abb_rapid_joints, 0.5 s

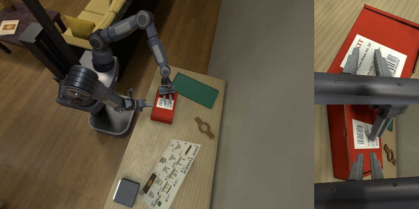R joints -11 39 -14 131 -28 -41 102, 488 -99 149, 71 42 -56, 62 1 79, 12. L joints 3 61 17 85 13 17 99, 594 -33 104, 28 -63 -73, -93 -36 -5, 28. Torso joints 566. Base. Camera 590 -475 1027, -7 40 -91, 97 24 4
T_ROB_R: MoveAbsJ [-11.0,39.3,-14.2,131.0,-28.0,-41.2,101.7], vmax, fine, tool0;
T_ROB_R: g_MoveTo 12.1;
T_ROB_L: MoveAbsJ [2.6,60.7,17.3,84.9,12.7,17.2,99.0], vmax, fine, tool0;
T_ROB_L: g_MoveTo 27.7;
Set_torso [566.2];
Set_base [0.0,0.0,0.0];

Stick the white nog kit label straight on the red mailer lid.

T_ROB_R: MoveAbsJ [-3.5,29.2,-15.6,134.6,-42.5,-37.4,107.6], vmax, fine, tool0;
T_ROB_R: g_MoveTo 52.1;
T_ROB_L: MoveAbsJ [3.6,58.1,18.6,93.5,13.1,11.6,98.6], vmax, fine, tool0;
